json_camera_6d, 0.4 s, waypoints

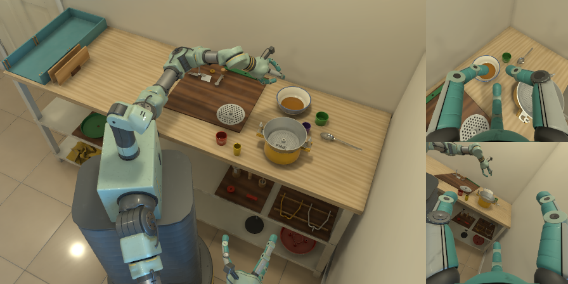R 112 289 1077, 30 -68 67, 95 25 -18, 142, tips 0 -82 147, 71 41 147, -71 41 147. L 269 -278 1647, 79 18 59, 52 32 -79, 36, tips 0 26 146, 22 -13 146, -23 -13 146. Base. Camera 1421, -2 -62 -78
{"right": {"position": [0.112, 0.289, 1.077], "rotation": [0.047, -0.687, -0.725, 0.952, 0.252, -0.176], "gripper": 0.142, "thumb": [0.000, -0.082, 0.147], "index": [0.071, 0.041, 0.147], "middle": [-0.071, 0.041, 0.147]}, "left": {"position": [0.269, -0.278, 1.647], "rotation": [0.331, -0.930, -0.161, 0.515, 0.321, -0.795], "gripper": 0.036, "thumb": [0.000, 0.026, 0.146], "index": [0.022, -0.013, 0.146], "middle": [-0.023, -0.013, 0.146]}, "base": [0.000, 0.000, 0.000]}

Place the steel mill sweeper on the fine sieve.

{"right": {"position": [0.112, 0.289, 1.077], "rotation": [0.046, -0.688, -0.725, 0.952, 0.251, -0.177], "gripper": 0.142, "thumb": [0.000, -0.082, 0.147], "index": [0.071, 0.041, 0.147], "middle": [-0.071, 0.041, 0.147]}, "left": {"position": [0.187, -0.406, 1.715], "rotation": [0.262, -0.912, -0.315, 0.647, 0.408, -0.644], "gripper": 0.036, "thumb": [0.000, 0.027, 0.147], "index": [0.022, -0.013, 0.146], "middle": [-0.023, -0.013, 0.146]}, "base": [0.000, 0.000, 0.000]}
